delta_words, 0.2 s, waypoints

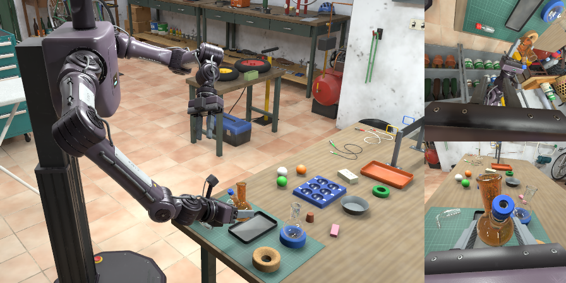R 86 723 1008, 76 39 53, 63 -19 -75, 63. L -27 552 1171, -5 74 -67, 86 -31 -41, 28. Camera 836, 0 44 90, 100 0 0

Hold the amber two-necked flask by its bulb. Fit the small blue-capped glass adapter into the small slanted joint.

R right 26 near 39 tipaway 4 cw 6 tipleft 2 close 10 L right 0 tipaway 0
